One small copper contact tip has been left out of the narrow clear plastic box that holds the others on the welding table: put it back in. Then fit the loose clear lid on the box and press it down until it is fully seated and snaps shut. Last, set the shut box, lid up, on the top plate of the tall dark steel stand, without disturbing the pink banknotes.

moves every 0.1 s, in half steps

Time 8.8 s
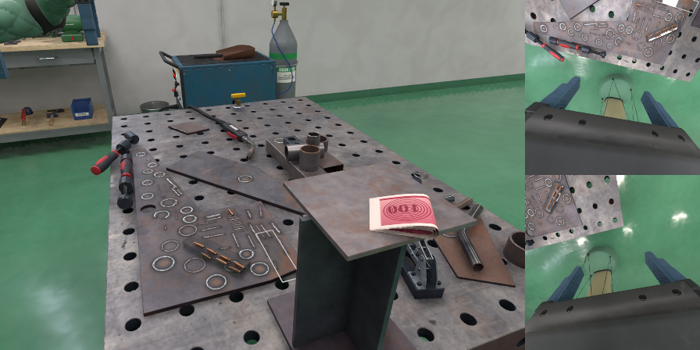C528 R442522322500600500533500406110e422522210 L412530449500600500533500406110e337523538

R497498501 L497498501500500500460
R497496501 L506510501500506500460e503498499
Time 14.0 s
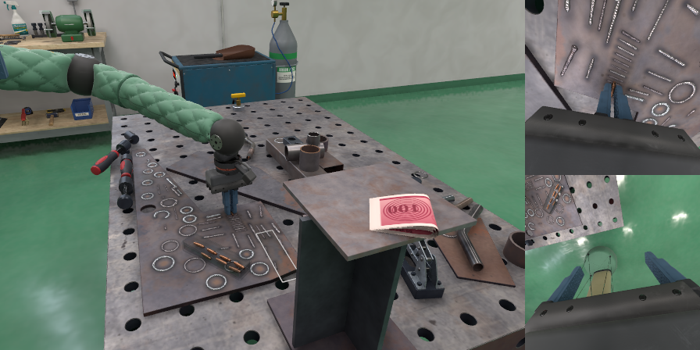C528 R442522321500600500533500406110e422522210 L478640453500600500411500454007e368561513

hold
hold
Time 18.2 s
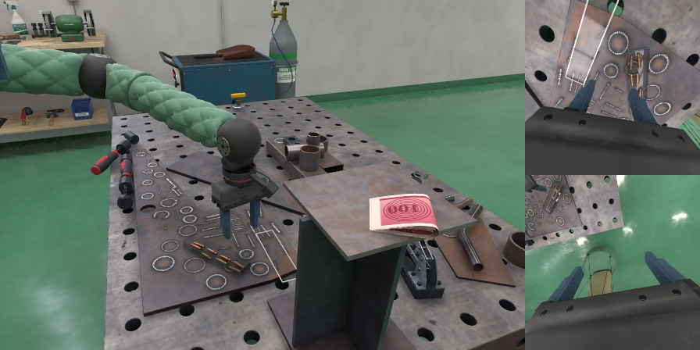C528 R442523322500600500533500406110e423522211 L489626413499600500416499447061e388557492

L592500492499530497500e554500418
L576510495501528498500e547506421
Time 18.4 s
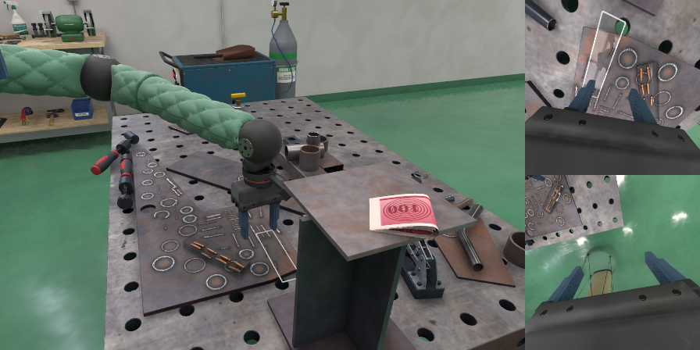C528 R442522322500600500533500406110e423522211 L497626413499600500411499454061e393556485

L560520495501524498500e539510428
L540524498501518498500
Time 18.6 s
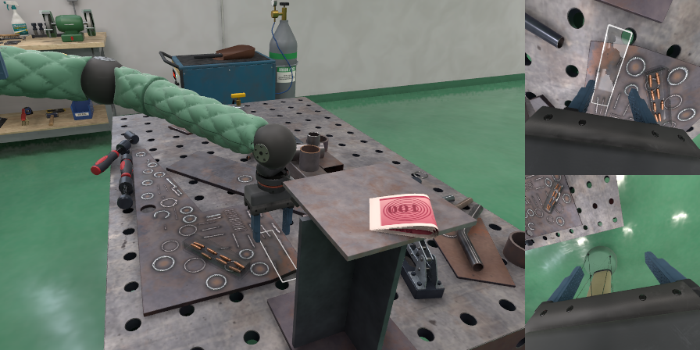C528 R442522321500600500533500406110e423522211 L505629412499600500407499464061e397557479

L521520500501510498500
L504512500
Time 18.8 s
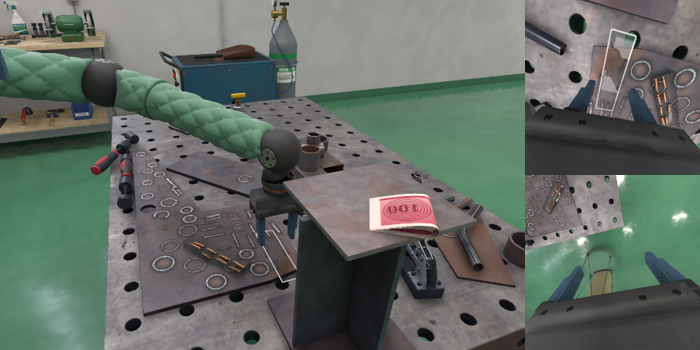C528 R442522321500600500533500406110e423522211 L507631412499600500406499466061e398557476

L499502502499502497500
hold
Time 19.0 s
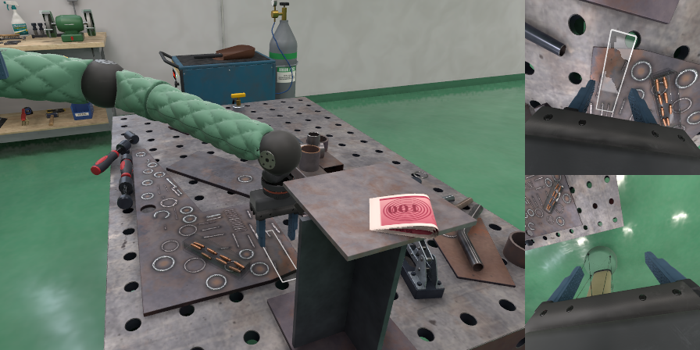C528 R442522322500600500533500406110e423522211 L507631412500600500406500467061e398558476

hold
L498520499500500500500
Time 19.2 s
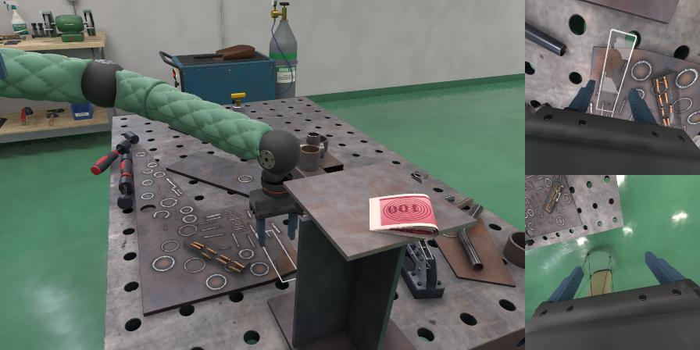C528 R442522321500600500533500406110e423522211 L507632412500600500406500467061e398558476

L498540499
L497544501
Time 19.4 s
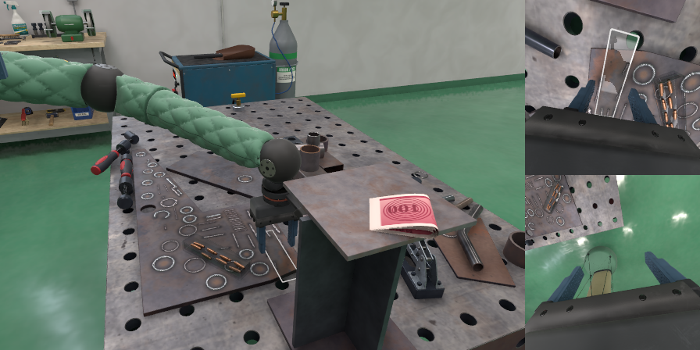C528 R442522321500600500533500406110e423522211 L507637411500600500406500467061e398560475

L499532502
L497518501
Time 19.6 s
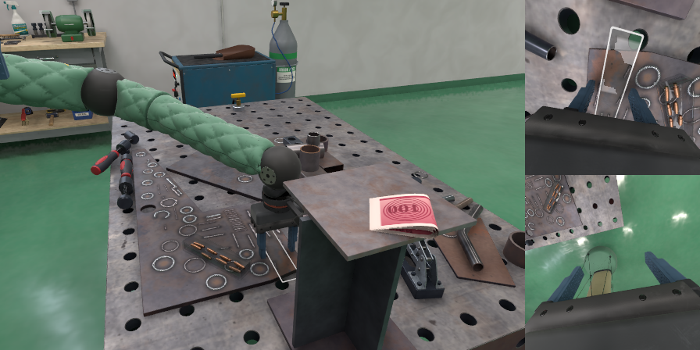C528 R442522322500600500533500406110e423522211 L507641412500600500406500467061e398562474

hold
hold
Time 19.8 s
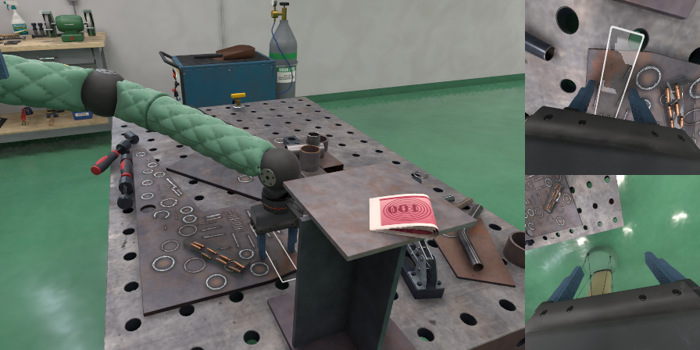C528 R442522322500600500533500406110e423522211 L507641412500600500406500467061e398563474

L497496501
L497498501500502500473
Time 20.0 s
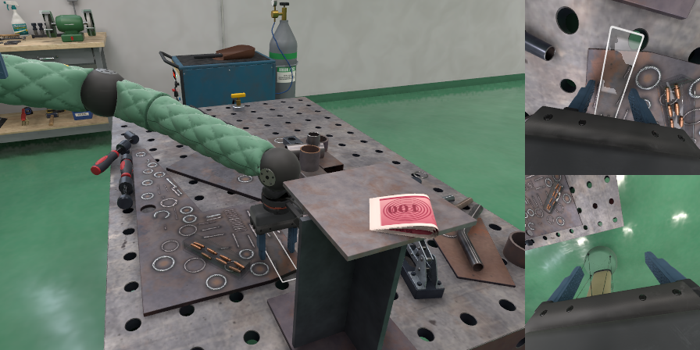C528 R442522321500600500533500406110e423522211 L507641412500600500406500467061e398563474

hold
L497496501500500500500
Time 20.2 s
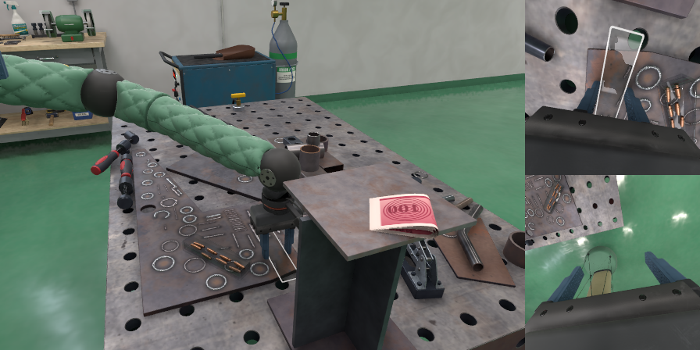C528 R442522321500600500533500406110e423522211 L507641412500600500405500468044e398563474

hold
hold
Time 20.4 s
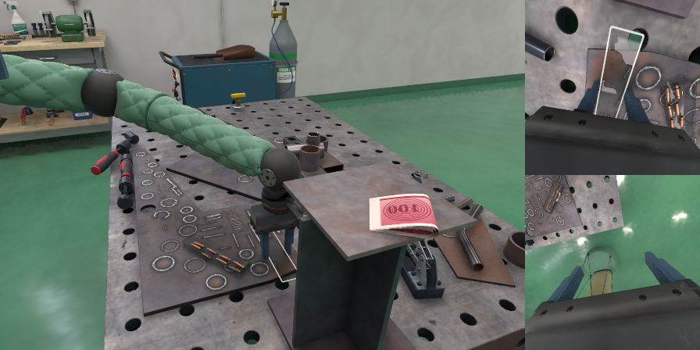C528 R442522322500600500533500406110e423522211 L507641412500600500405500468044e398563474

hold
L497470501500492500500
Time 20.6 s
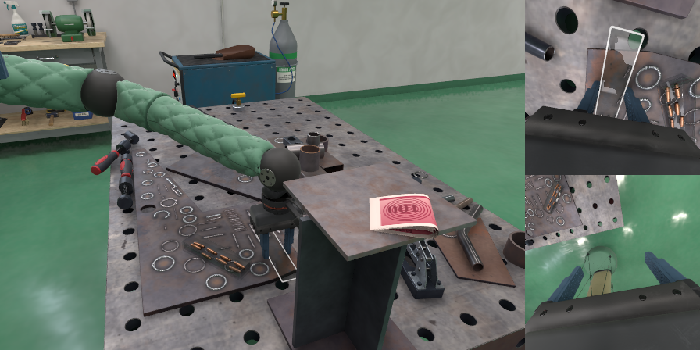C528 R442522322500600500533500406110e423522211 L507641412500600500406500467044e398563474

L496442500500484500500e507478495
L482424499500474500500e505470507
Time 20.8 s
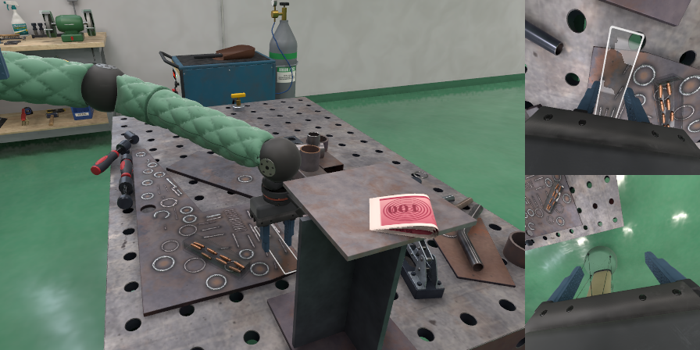C528 R442522322500600500533500406110e423522211 L507634411500600500408500460045e398560475

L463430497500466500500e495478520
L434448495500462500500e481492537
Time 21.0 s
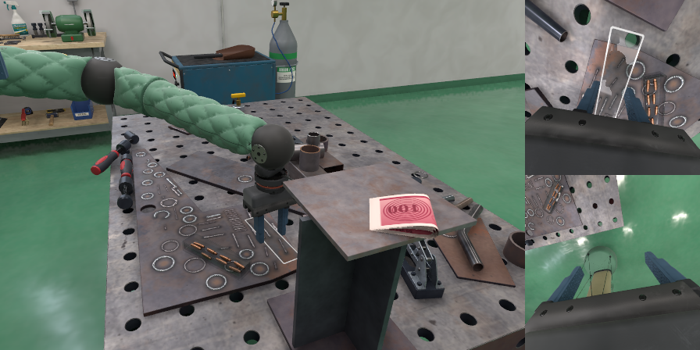C528 R442522321500600500533500406110e423522211 L502627411501600500414501448045e397557479

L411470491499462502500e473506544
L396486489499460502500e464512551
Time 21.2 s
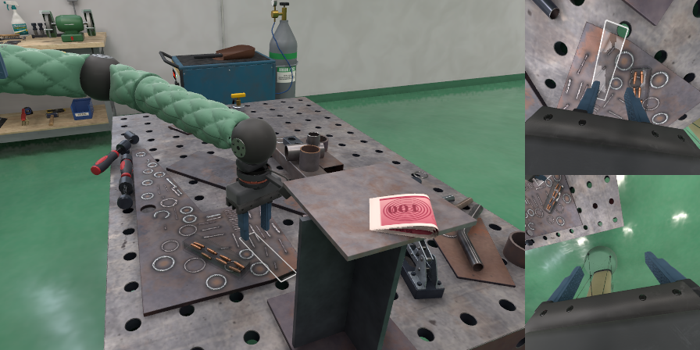C528 R442522321500600500533500406110e423522211 L495625410500600501420501440045e393556486

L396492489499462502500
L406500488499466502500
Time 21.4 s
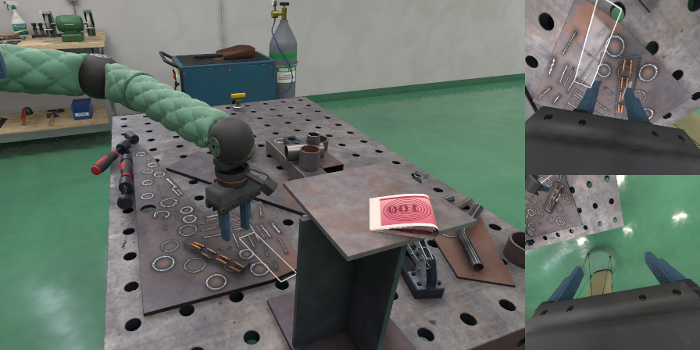C528 R442522322500600500533500406110e423522211 L482624409500600500432501427045e388557492

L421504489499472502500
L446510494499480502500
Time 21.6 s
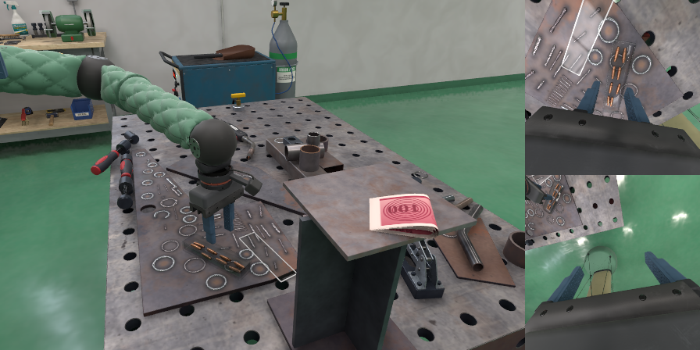C528 R442522322500600500533500406110e422522211 L475624408500600500439500421039e385559496

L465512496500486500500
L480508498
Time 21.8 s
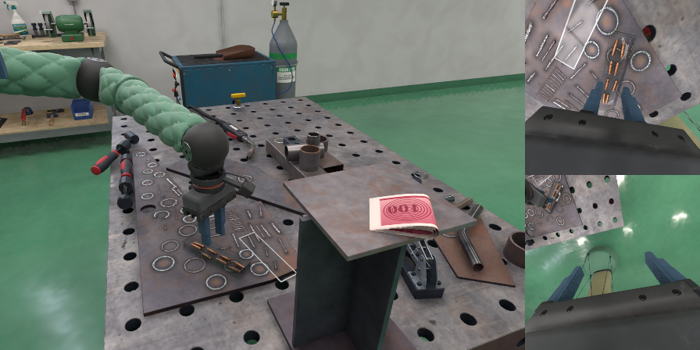C528 R442522322500600500533500406110e423522211 L472626407500600500442500418034e383561497

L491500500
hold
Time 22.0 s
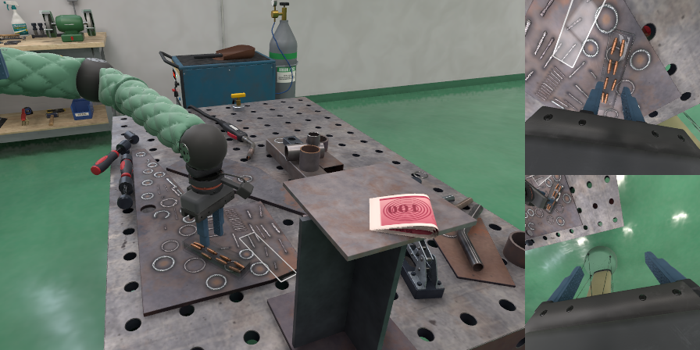C528 R442522322500600500533500406110e423522211 L471626407500600500443500418034e383561498

L497496501500500500527
L511496501500504500500
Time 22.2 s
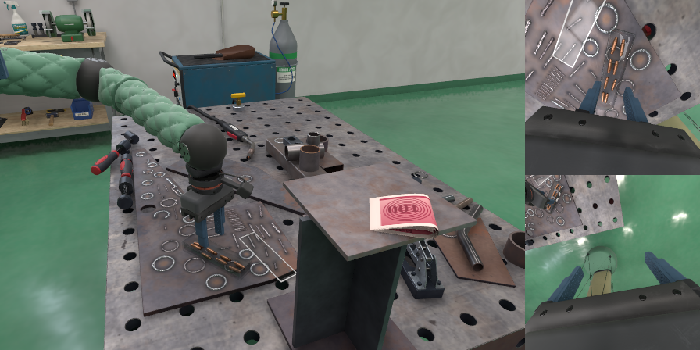C528 R442522322500600500533500406110e423522211 L471626407500600500442500418052e383561498

L530498503500510500500
L555500508500520500500
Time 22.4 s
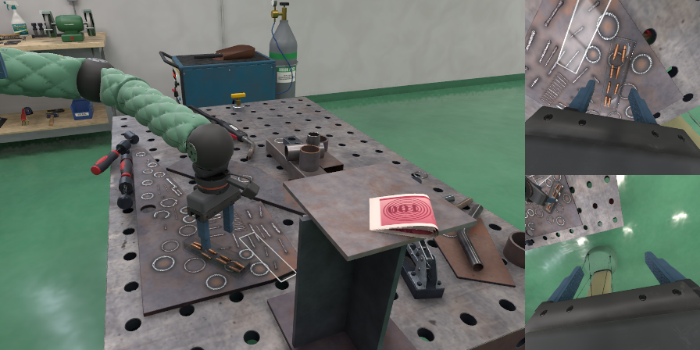C528 R442522321500600500533500406110e423522211 L476627408500600500439500421061e384561496

L576500511500526500500
L585500512498528499500
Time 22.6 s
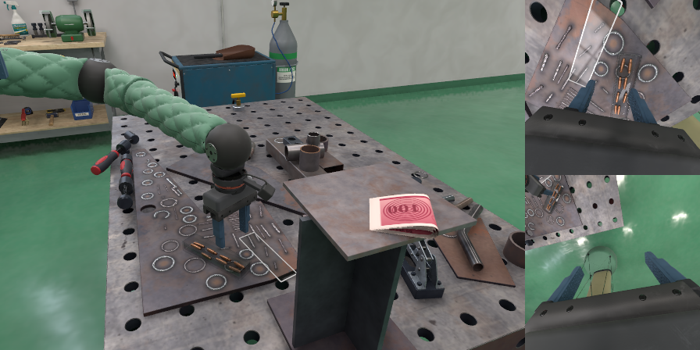C528 R442522321500600500533500406110e423522211 L485627409500600500431500428061e388560492

L582502510498528499500e544492440
L572506511501528498500
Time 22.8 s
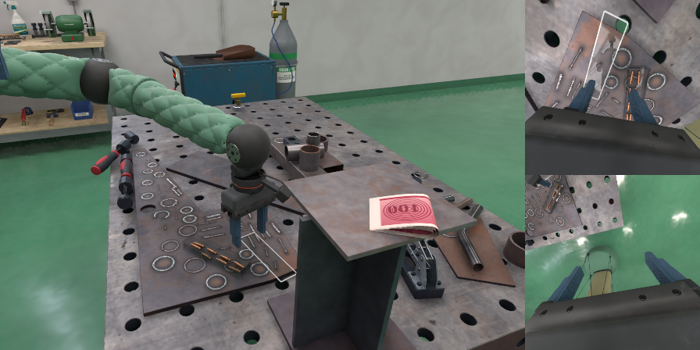C528 R442523322500600500533500406110e423522211 L494628410499600499424499435061e391559487

L558508508501524498500
L539512508501518498500
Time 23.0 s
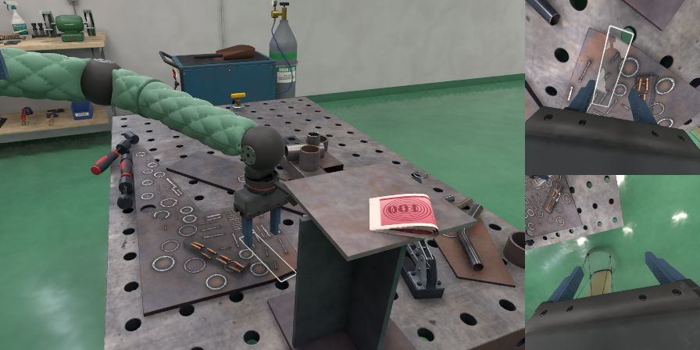C528 R442522321500600500533500406110e423522211 L499629410499600500419499442061e394558482

L518514505501512498500
L503512502501508498500
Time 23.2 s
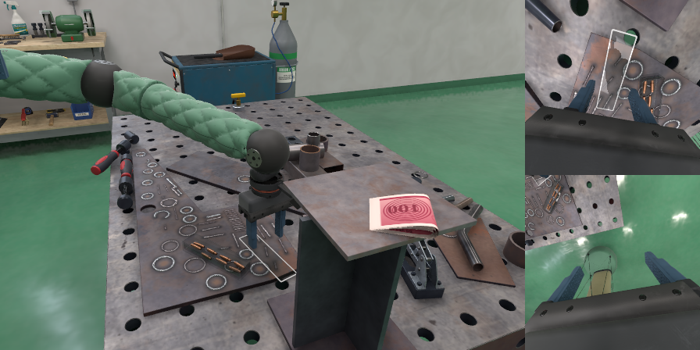C528 R442522321500600500533500406110e423522211 L501631411500600500416500445061e395559480

L500506500
hold
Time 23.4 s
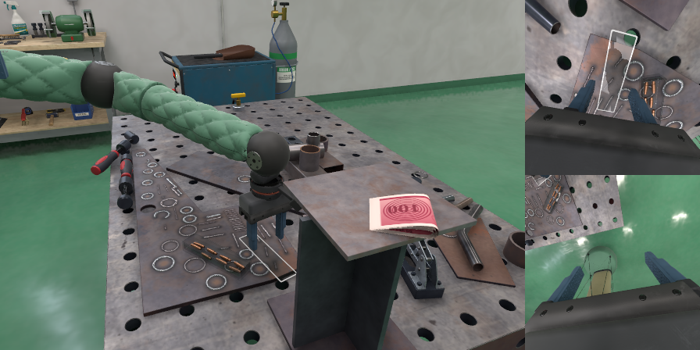C528 R442522322500600500533500406110e423522211 L501632411500600500416500446061e395559480

hold
hold
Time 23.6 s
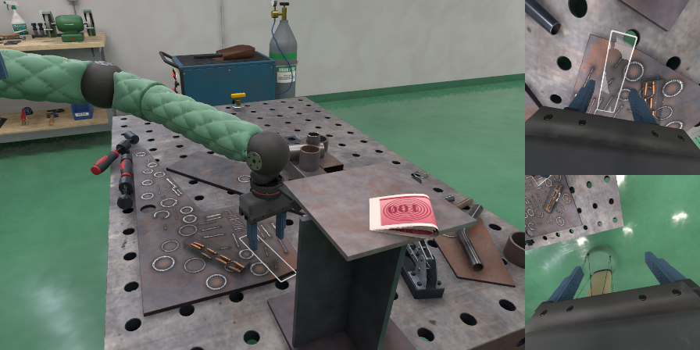C528 R442522321500600500533500406110e423522211 L501632411500600500416500446061e396559480

hold
hold
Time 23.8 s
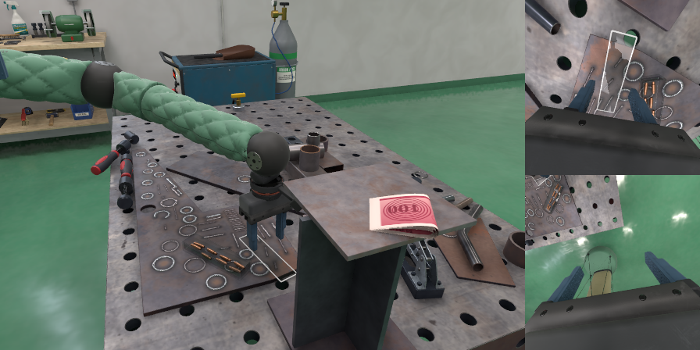C528 R442522321500600500533500406110e423522211 L501632411500600500416500446061e396559480

hold
hold
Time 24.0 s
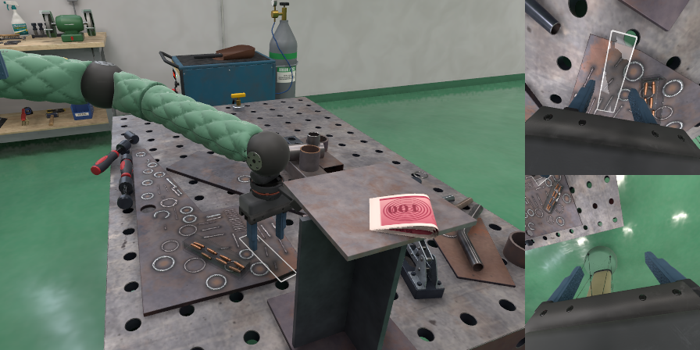C528 R442522321500600500533500406110e423522211 L501632411500600500416500446061e396559480

hold
L496518502
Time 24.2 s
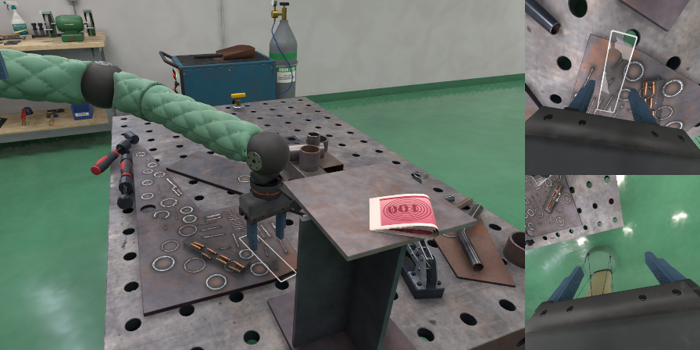C528 R442522321500600500533500406110e423522211 L501632411500600500416500446061e396559480

L496538502
L496544500
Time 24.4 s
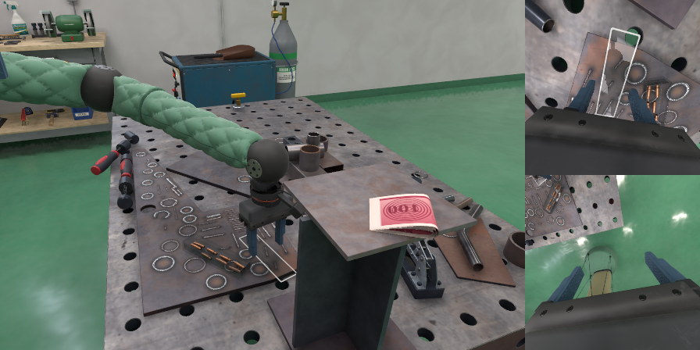C528 R442522322500600500533500406110e423522211 L501637411500600500416500446061e395562479

L498532499498498499500
L497516501
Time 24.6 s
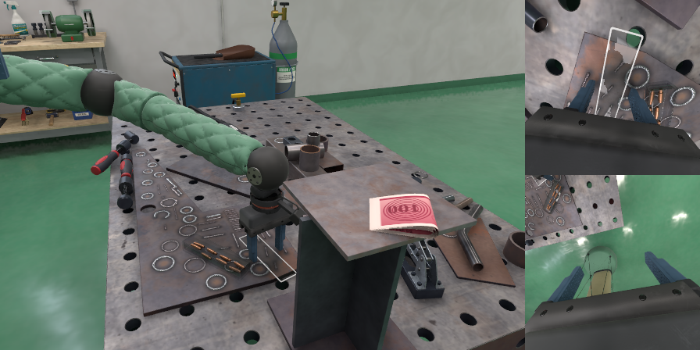C528 R442522322500600500533500406110e423522211 L501640411500600500416500445061e395564478

L496504502500500500500
L497498501
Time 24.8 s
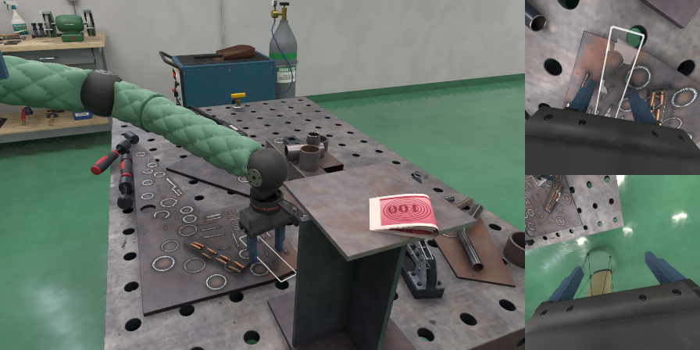C528 R442522322500600500533500406110e423522211 L501641411500600500416500445061e395565479

hold
hold
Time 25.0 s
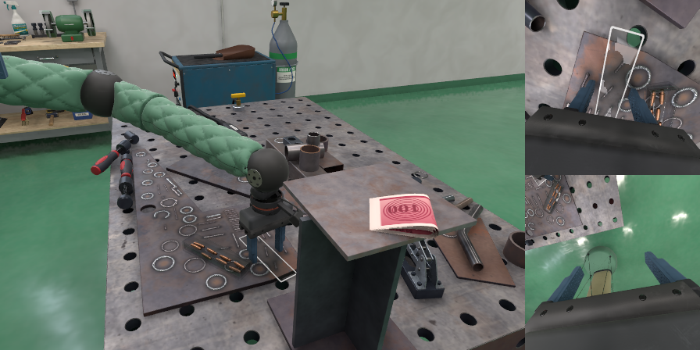C528 R442522321500600500533500406110e423522211 L501641411500600500416500445061e395565478

L497496501500500500473
hold
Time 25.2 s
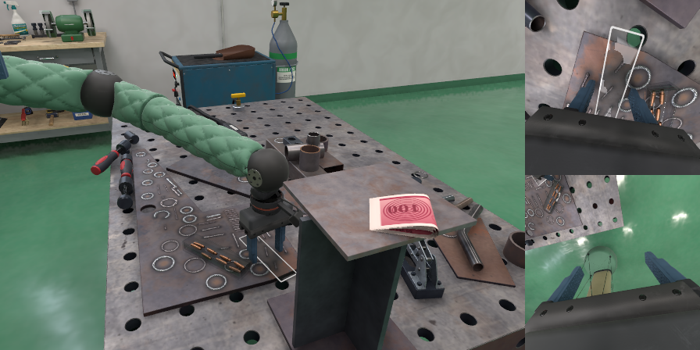C528 R442522321500600500533500406110e423522211 L501641411500600500416500445061e395565478

hold
hold
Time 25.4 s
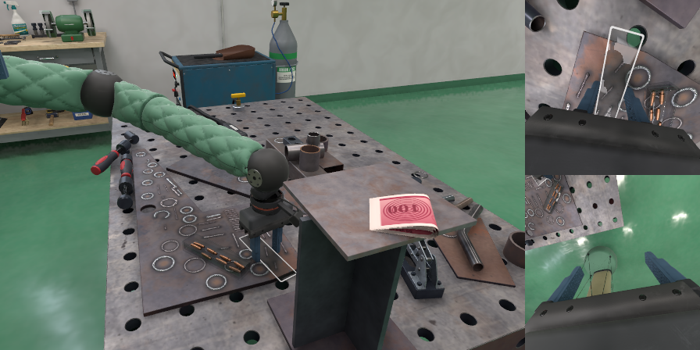C528 R442522322500600500533500406110e423522211 L501641411500600500416500445044e395565478

hold
hold
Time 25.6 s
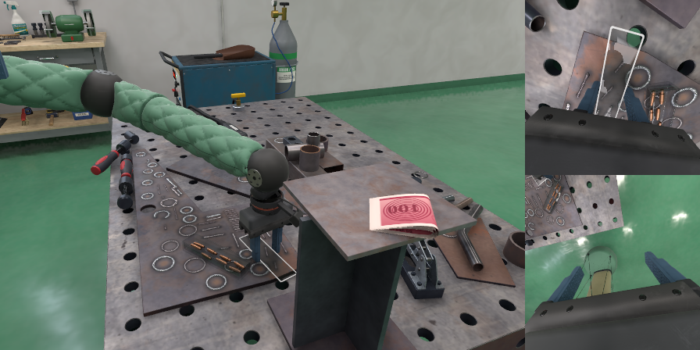C528 R442522322500600500533500406110e423522211 L501641411500600500416500445044e395565478

hold
hold
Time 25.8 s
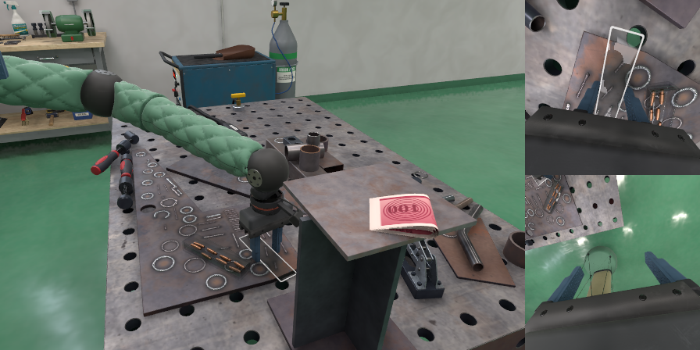C528 R442522322500600500533500406110e423522211 L501641411500600500416500445044e395565478

L497476501500496500500
L495452501500492500500e510478494
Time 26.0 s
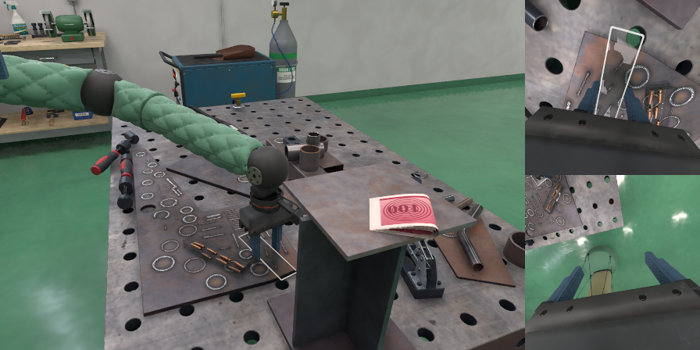C528 R442522322500600500533500406110e423522211 L501638411500600500417500444044e395564478

L486430501498484499500
L470424499498476499500
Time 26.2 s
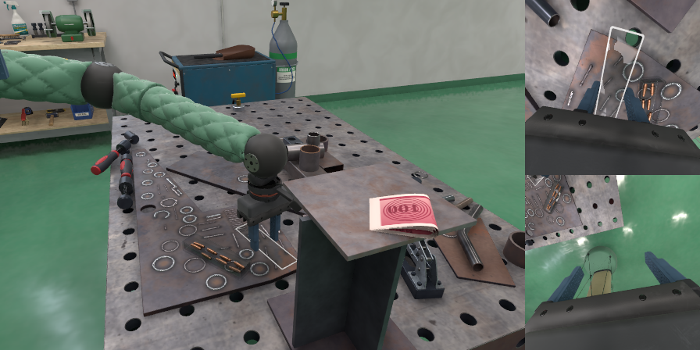C528 R442522321500600500533500406110e423522211 L499631411500600500421500438044e395560481

L441442494500474500500
L418462490500474500500
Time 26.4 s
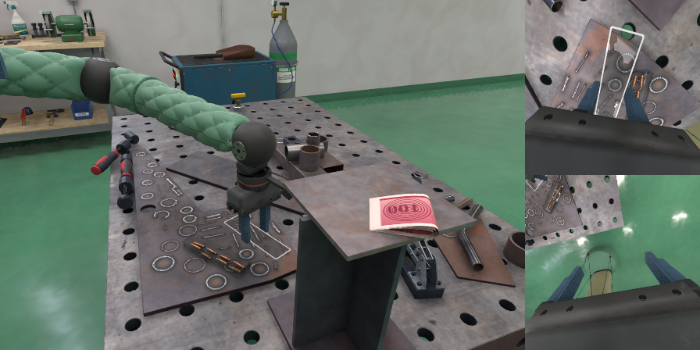C528 R442522321500600500533500406110e423522211 L492626410501600500428501431044e393558485

L409480490500476500500e473504540
L415490491499478502500
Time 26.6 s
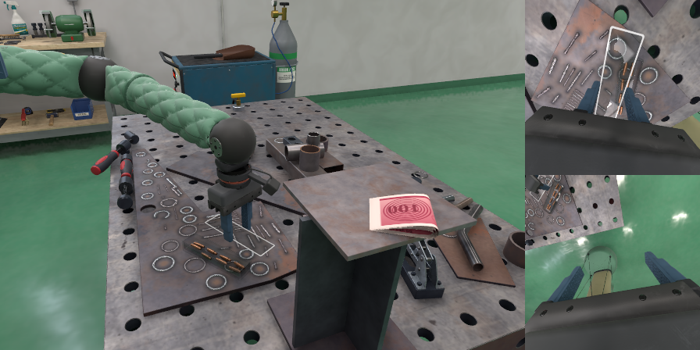C528 R442522322500600500533500406110e423522211 L483624409501600500434501425044e389558491

L428500493499482502500
L439506493499484502500
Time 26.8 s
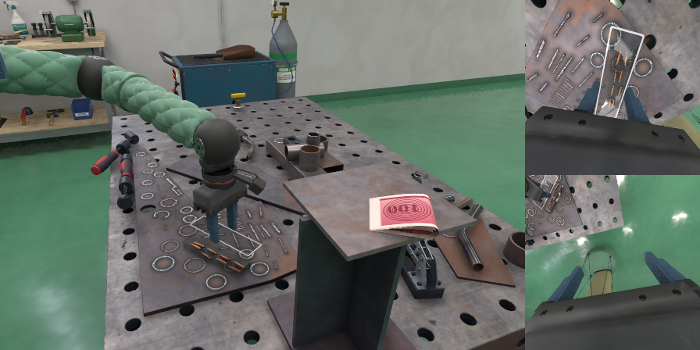C528 R442522322500600500533500406110e423522211 L476624408501600500439500421044e386559495

L456508496499488502500
L471510498
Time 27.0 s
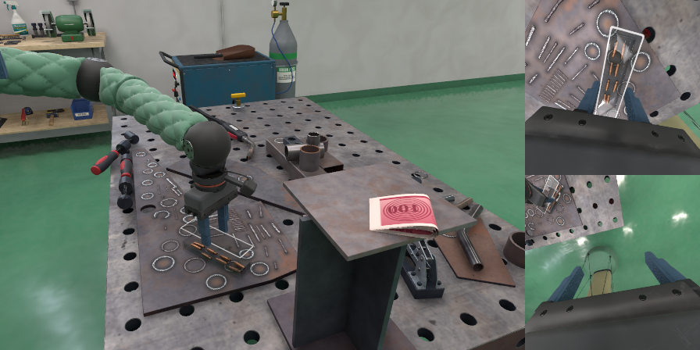C528 R442522322500600500533500406110e423522211 L473626407500600500442500419044e384561497

L485506498500496500500
hold
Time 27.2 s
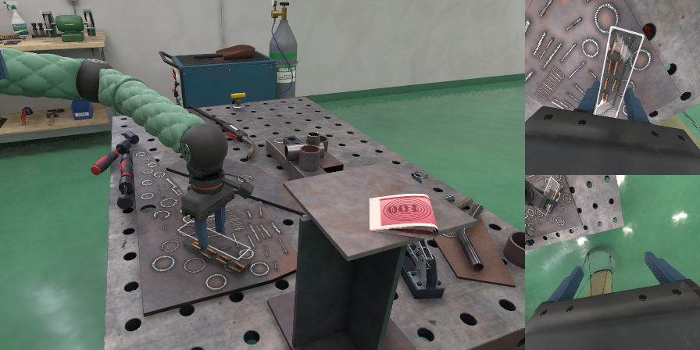C528 R442522322500600500533500406110e423522211 L471626407500600500443500418044e383562498

L497496501500500500500
hold
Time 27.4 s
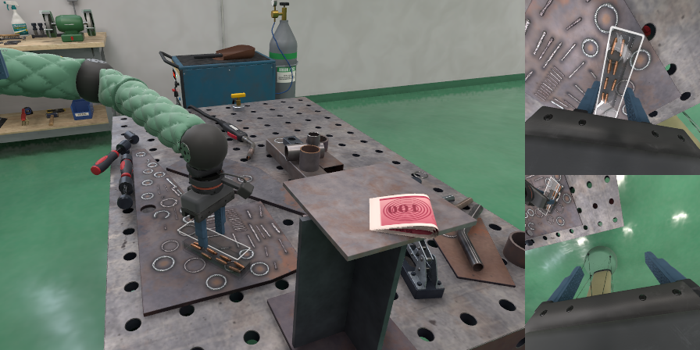C528 R442522322500600500533500406110e423522211 L471626407500600500443500418044e383562498

hold
hold
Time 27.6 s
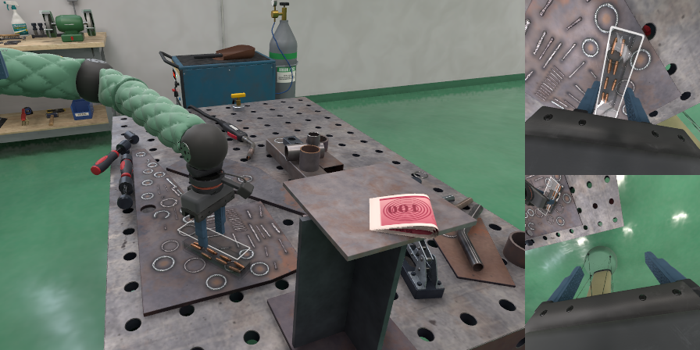C528 R442522322500600500533500406110e423522211 L471626407500600500443500418044e383562498

hold
hold
